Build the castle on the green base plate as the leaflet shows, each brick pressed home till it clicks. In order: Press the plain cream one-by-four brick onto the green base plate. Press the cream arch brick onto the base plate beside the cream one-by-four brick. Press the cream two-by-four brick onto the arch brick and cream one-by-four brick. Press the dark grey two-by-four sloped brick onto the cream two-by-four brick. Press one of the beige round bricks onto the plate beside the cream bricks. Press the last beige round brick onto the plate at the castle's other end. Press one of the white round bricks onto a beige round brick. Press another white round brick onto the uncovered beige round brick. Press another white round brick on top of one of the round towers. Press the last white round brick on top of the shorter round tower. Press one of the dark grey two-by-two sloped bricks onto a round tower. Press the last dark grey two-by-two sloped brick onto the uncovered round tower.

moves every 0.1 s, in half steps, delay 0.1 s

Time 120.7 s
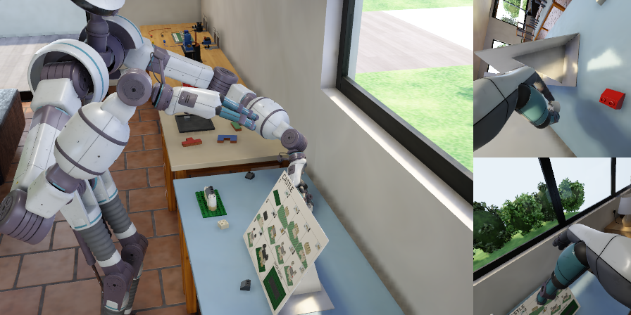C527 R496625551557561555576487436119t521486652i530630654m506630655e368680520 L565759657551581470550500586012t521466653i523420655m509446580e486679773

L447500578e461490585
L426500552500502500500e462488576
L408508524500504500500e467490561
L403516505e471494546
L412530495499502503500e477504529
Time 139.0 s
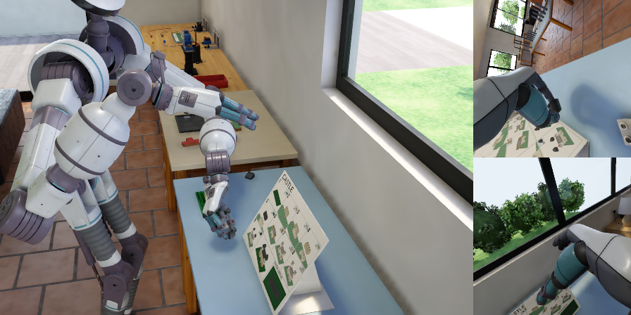C527 R496625552557561555576487436119t521486652i530630654m506630655e368680520 L492763623550580467556500583013t521466653i524420655m509445579e474700769

L474488606502526504500
L474488606502528504500
L476488607501528502500
L476490607501526502500
L476488607503526501500
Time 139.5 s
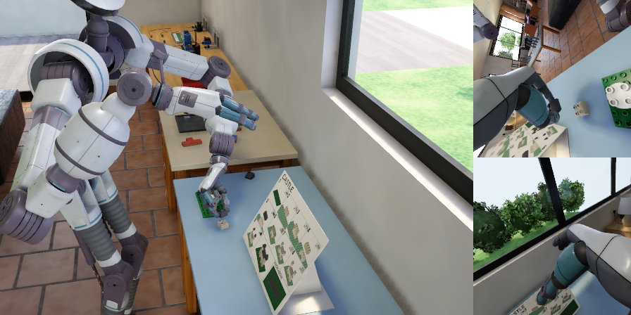C527 R497625551557561555576487436119t521486652i530630654m506630655e368680520 L485760651540580456574500567013t521466653i524420655m509445579e477675793

L476486605503526501500
L476488605501528502500
L474490606502528504500
L476488605501528502500
L476488605501526502500t504478494e445470561
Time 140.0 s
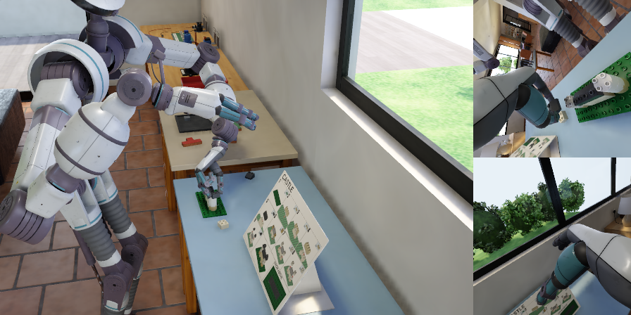C527 R496625552557561555576487436119t521486652i530630654m506630655e368680520 L477756679528580448588500547013t521466653i524420655m509445579e465665814

L476488605501526502500e449464555
L478492600501526502500e450468548
L480498590502524499500e457476539
L484514562503518501500e474490521
L492528533501510502500e491504506
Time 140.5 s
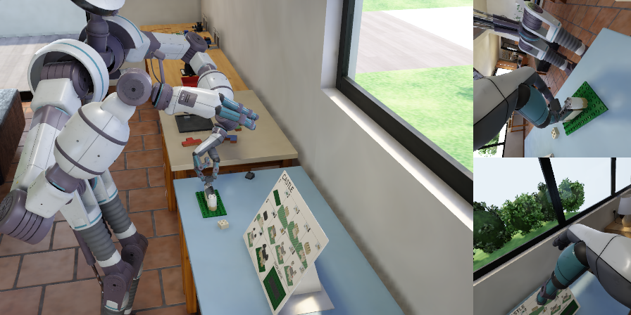C527 R496625552557561555576487436119t521486652i530630654m506630655e368680520 L471754705516580443597499526013t522466653i524420655m509445579e450657829

L499522513
L498514505t503481495i502519495
L501502502t503487497i501512497m500499499
Lt502490498i500510498
hold
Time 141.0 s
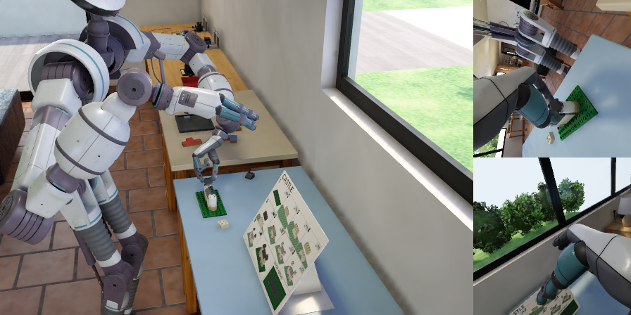C527 R497625551557561555576487436119t521486652i530630654m506630655e368680520 L470758708514580442597500523014t523466653i523420655m509444578e449657830

hold
L503506497499502503500
L501510493496504506500
L500510496
L501506497
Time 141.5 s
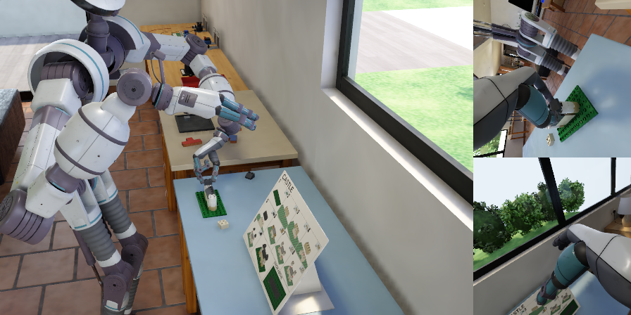C527 R497625551557561555576487436119t521486652i530630654m506630655e368680520 L470759707511580441598503522014t523466653i523419656m509444578e450659829

L500504500
L498504501
L498504501
L500504500
Lt502488497i502512496m500500501
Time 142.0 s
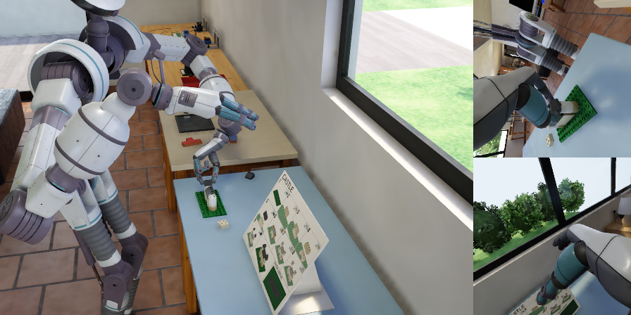C527 R496625552557561555576487436119t521486652i530630654m506630655e368680520 L470760707511580440598503521014t522466653i523420655m509444578e450660828

L500504500t502486497i502514496
Lt502484496i502516495
Lt502482496i503518495
Lt503477493i504523492
L499504498t504472491i505528490
L499504498500502500500t504471491i505529490
L499508498
L499514498
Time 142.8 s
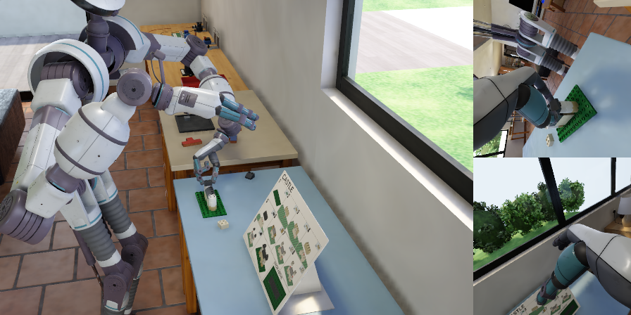C527 R496625552557561555576487436119t521486652i530630654m506630655e368680520 L470760707511580440598503521013t522466653i523420655m509444579e450660828

L499518498
L501518497
L501520497t503472491i505529489
L500522496
hold
